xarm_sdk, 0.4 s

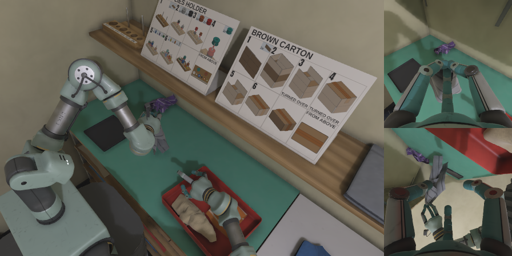R 479 -52 154, 13 90 -41, -99 14 0, 69, tips 0 -42 146, 37 21 147, -37 21 147. L 519 203 308, 70 63 -33, 70 -53 48, 0, tips 0 6 147, 5 -3 148, -8 -7 148. Base. Camera 47 -437 1043, 53 46 -71, 70 -71 6
right.set_servo_cartesian([478.5, -52.4, 154.4, -179.4, 66.0, -97.4])
right.set_gripper_position(411)
right.move_thumb(0.0, -42.2, 146.4)
right.move_index(36.5, 21.3, 146.8)
right.move_middle(-36.9, 21.2, 146.5)
left.set_servo_cartesian([519.5, 203.2, 308.4, 124.4, -54.6, 102.9])
left.set_gripper_position(0)
left.move_thumb(0.0, 5.7, 147.3)
left.move_index(5.3, -2.8, 147.8)
left.move_middle(-7.9, -7.0, 148.5)
base.move(0.0, 0.0, 0.0)

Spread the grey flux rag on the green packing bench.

right.set_servo_cartesian([478.6, -52.4, 154.4, -179.5, 65.9, -97.4])
right.set_gripper_position(415)
right.move_thumb(0.0, -42.3, 146.5)
right.move_index(36.8, 21.6, 146.9)
right.move_middle(-36.8, 21.5, 146.6)
left.set_servo_cartesian([520.0, 203.7, 308.4, 123.9, -55.3, 102.9])
left.set_gripper_position(251)
left.move_thumb(0.0, -22.5, 127.1)
left.move_index(-28.2, 16.5, 116.0)
left.move_middle(27.5, 16.3, 116.4)
